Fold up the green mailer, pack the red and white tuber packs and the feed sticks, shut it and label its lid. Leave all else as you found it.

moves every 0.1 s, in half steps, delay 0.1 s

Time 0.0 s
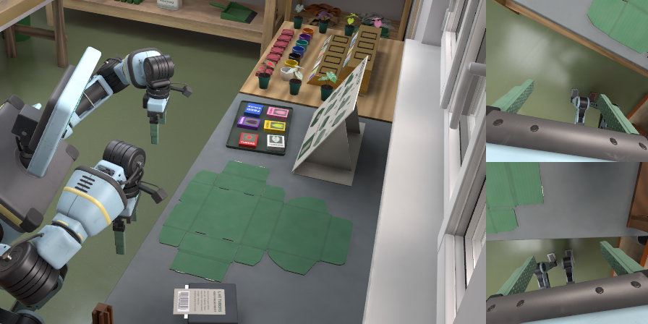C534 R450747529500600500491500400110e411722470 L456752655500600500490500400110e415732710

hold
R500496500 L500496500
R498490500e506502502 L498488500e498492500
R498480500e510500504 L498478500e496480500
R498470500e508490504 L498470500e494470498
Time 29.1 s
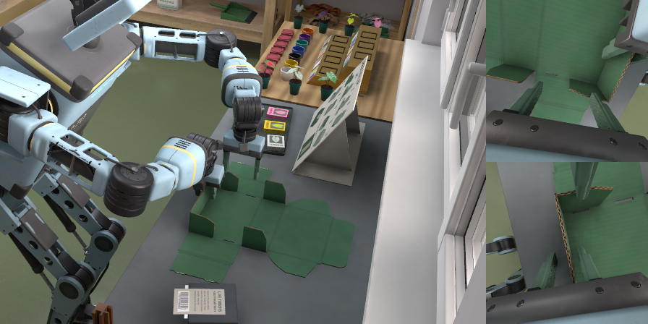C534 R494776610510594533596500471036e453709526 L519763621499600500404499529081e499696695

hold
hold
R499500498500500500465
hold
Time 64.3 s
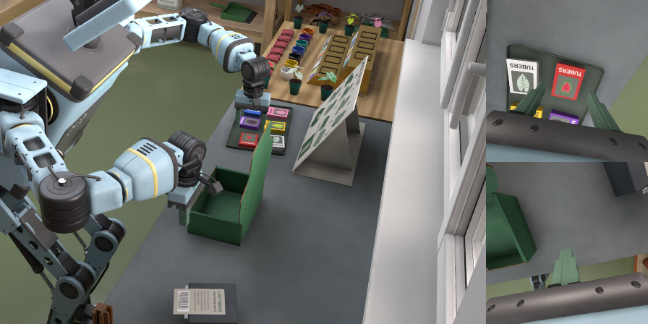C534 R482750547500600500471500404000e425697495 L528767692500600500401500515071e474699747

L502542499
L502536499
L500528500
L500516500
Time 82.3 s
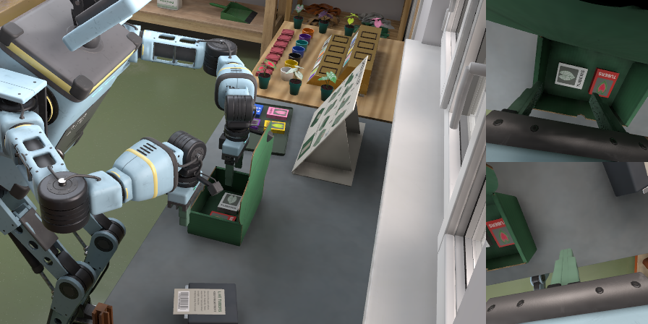C534 R482751547500600500471500404000e425697495 L513753609501600500470500405082e499698684

L519490603
L517496605
L517498605
L519498605
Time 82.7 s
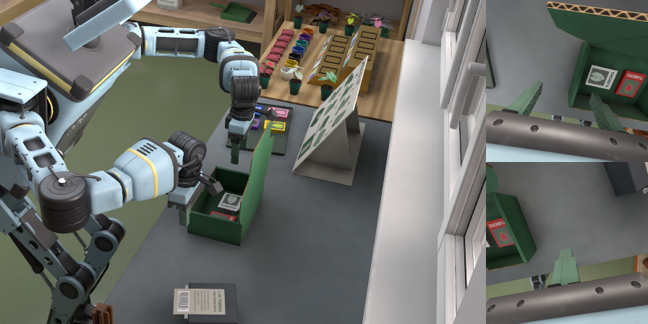C534 R482751547500600500471500404000e425697495 L517750631501600500470500405082e498696704

L519498605e471494587
L517498603501502502497e467492582
L514498594501512502500e466494572
L511500582500522500497
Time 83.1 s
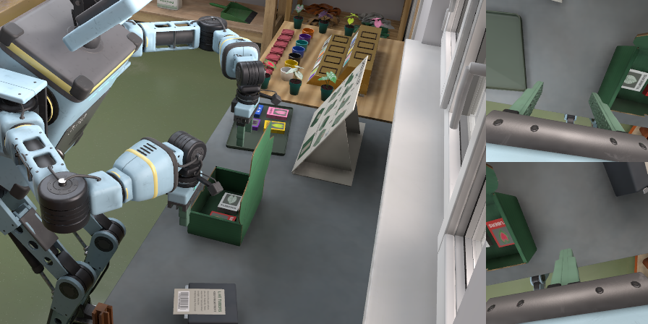C534 R482751547500600500471500404000e425697495 L521750654500600500468500405079e492696723

L510500572502530499500
L508500566502534499497
L509500568500536500500
L510500572500536500497
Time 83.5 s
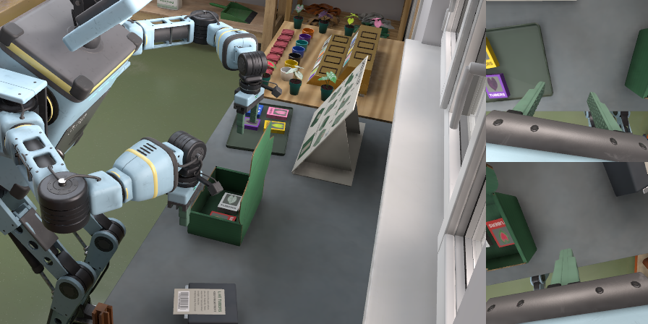C534 R482751547500600500471500404000e425697495 L523750670500600500447500415074e485695735

L511498574500536500500
L509498576502536499500
L509500576502536499500e465492537
L509500576500538500500e464490535
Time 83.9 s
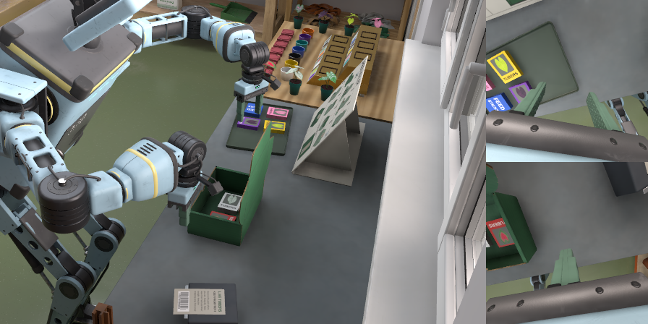C534 R482751547500600500471500404000e425697495 L525750686500600500426500433071e477695745

L509500576500538500500
L509500576500536500500
L509500576500536500500
L509500576500536500500
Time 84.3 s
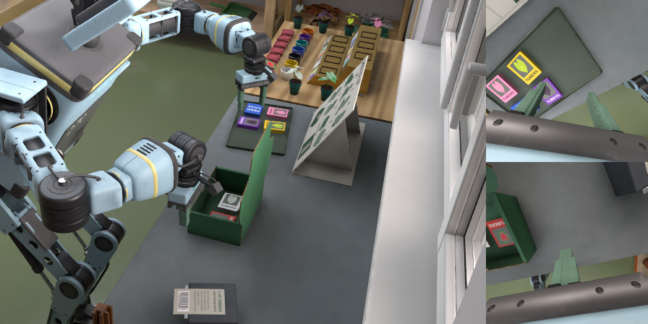C534 R482751547500600500471500404000e425697495 L528749703500600499410500456071e469694752

L509500576502536499500
L509498576502536499500
L509498576500538500500
L509500574500538500500
